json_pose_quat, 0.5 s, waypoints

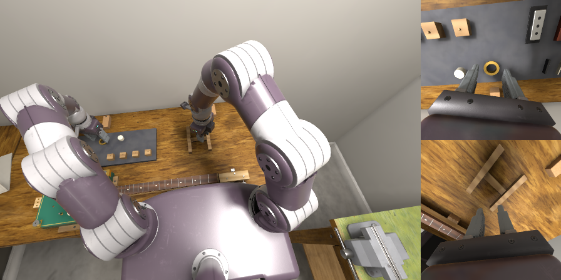R 395 -30 108, 0 0 -100, 80 -60 0, 31. L 476 435 55, -1 0 -100, 27 96 0, 52. Base. Camera 7 -7 786, 47 -7 -88, -14 -99 0
{"right": {"position": [0.395, -0.030, 0.108], "rotation": [0.001, 0.895, 0.445, -0.002], "gripper": 0.031}, "left": {"position": [0.476, 0.435, 0.055], "rotation": [0.005, -0.136, -0.991, 0.001], "gripper": 0.052}, "base": [0.000, 0.000, 0.000]}

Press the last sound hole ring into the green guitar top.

{"right": {"position": [0.396, -0.030, 0.108]}, "left": {"position": [0.477, 0.437, 0.034], "rotation": [0.004, -0.136, -0.991, 0.000]}}
